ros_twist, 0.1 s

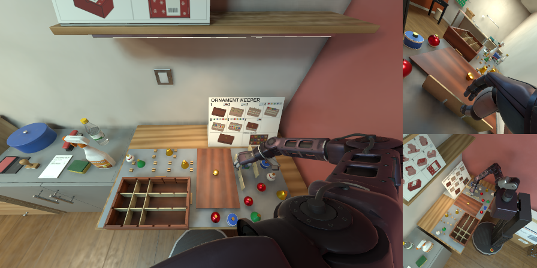R 340 -318 75, 3 8 -100, 30 95 9, 16, tips 12 25 104, 20 53 105, 5 54 106, -8 33 56, -18 33 50. Base. Head -20 50. Camera 122 -30 704, 60 -22 -77, -34 -94 0

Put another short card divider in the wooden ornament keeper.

twist: {linear: {x: 0.001, y: 0.000, z: -0.050}, angular: {x: 0.00, y: 0.00, z: 0.00}}
gripper: {position: 0.016}
thumb: {thumb_x: 0.000, thumb_y: 0.000, thumb_z: 0.000}
index: {index_x: 0.000, index_y: 0.000, index_z: 0.000}
middle: {middle_x: 0.000, middle_y: 0.000, middle_z: 0.000}
ring: {ring_x: 0.000, ring_y: 0.000, ring_z: 0.000}
little: {little_x: 0.000, little_y: 0.000, little_z: 0.000}
cmd_vel: {linear: {x: 0.000, y: 0.000}, angular: {z: 0.00}}
head: {pan: 0.00, tilt: 0.00}
